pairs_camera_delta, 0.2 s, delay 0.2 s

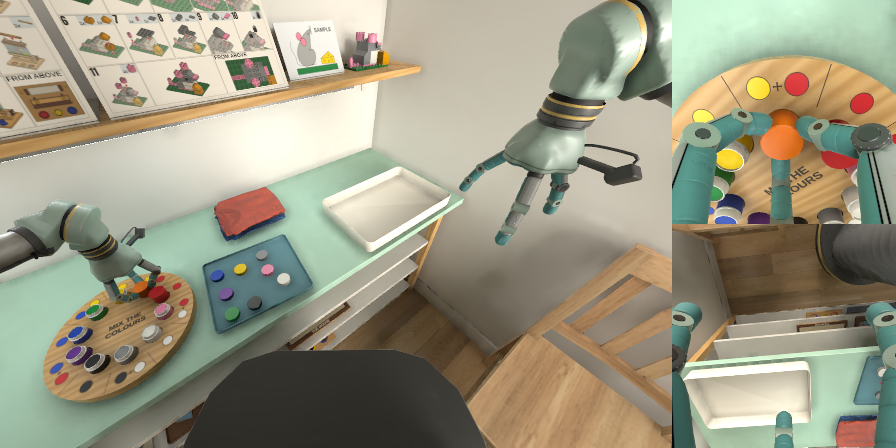R 302 -29 416, 0 72 69, -100 1 -1, 142, tips 0 -82 147, 71 41 147, -71 41 147. L -518 167 624, 0 72 70, 91 -29 30, 28, tips 0 20 144, 20 -9 144, -20 -15 145. Base. Camera 1381, 0 -72 -69

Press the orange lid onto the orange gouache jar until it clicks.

R: position x=-2 y=-1 z=+1 rotation rx=-0.1 ry=+0.1 rz=-0.1 | L: position x=+0 y=+6 z=+4 rotation rx=-0.5 ry=+0.0 rz=+0.3 grip=+5 thumb thumb_x=+0 thumb_y=-37 thumb_z=-27 index index_x=-44 index_y=+23 index_z=-43 middle middle_x=+45 middle_y=+30 middle_z=-46 | base forward=+0 left=+0 turn_left=+0.0
